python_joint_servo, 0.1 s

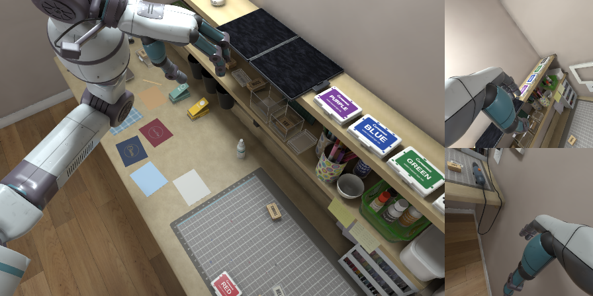R joints -11 17 -20 143 -8 -85 26, 361 -126 76, 0 0 -100, 100 0 0, 119, tips 21 -14 152, 30 130 154, 6 130 155. L joints 50 76 29 117 72 -109 17, 412 589 760, 34 16 -93, -92 -11 -36, 62, tips 22 -17 153, 30 -99 155, 6 -98 155. Torso joints 556. Camera 552 148 1173, -12 55 -83, 98 19 -2
right.servo_j([-0.183, 0.305, -0.352, 2.498, -0.139, -1.476, 0.455])
right.gripper.move(0.119)
right.move_thumb(0.021, -0.014, 0.152)
right.move_index(0.030, 0.130, 0.154)
right.move_middle(0.006, 0.130, 0.155)
left.servo_j([0.880, 1.334, 0.499, 2.044, 1.255, -1.902, 0.301])
left.gripper.move(0.062)
left.move_thumb(0.022, -0.017, 0.153)
left.move_index(0.030, -0.099, 0.155)
left.move_middle(0.006, -0.098, 0.155)
torso.move(0.556)

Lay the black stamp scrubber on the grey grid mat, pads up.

right.servo_j([-0.181, 0.305, -0.353, 2.499, -0.140, -1.477, 0.455])
left.servo_j([0.686, 1.197, 0.744, 2.159, 1.058, -1.849, 0.209])
left.gripper.move(0.055)
left.move_thumb(0.022, -0.019, 0.153)
left.move_index(0.030, -0.095, 0.155)
left.move_middle(0.006, -0.094, 0.155)
